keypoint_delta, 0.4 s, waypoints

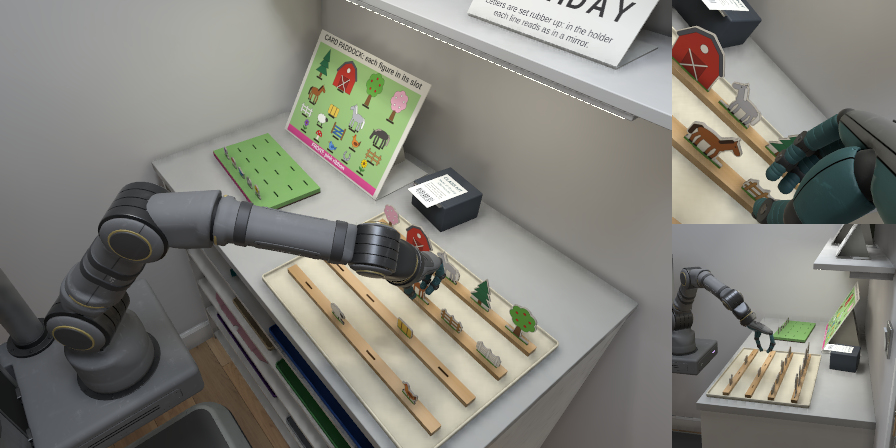R 135 642 523, 5 100 4, 83 -6 56, 15, tips 13 25 104, 18 53 106, 3 53 105. Base. Camera 769, -1 68 73, 100 1 0

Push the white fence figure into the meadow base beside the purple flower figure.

R545507407506500501505498502t500500500i500501500m500500500 B501500500
